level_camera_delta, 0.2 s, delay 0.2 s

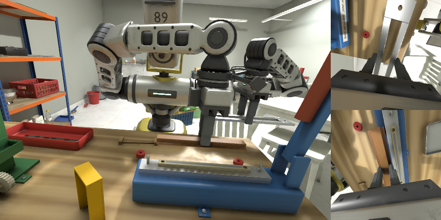R 102 170 328, 1 100 1, -3 1 -100, 19. L 272 169 485, 0 100 0, 2 0 100, 49. Base. Camera 295, 2 32 95, 100 -7 0

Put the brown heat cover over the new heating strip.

R504518460499500500495 L500499500500500500490 B500500500
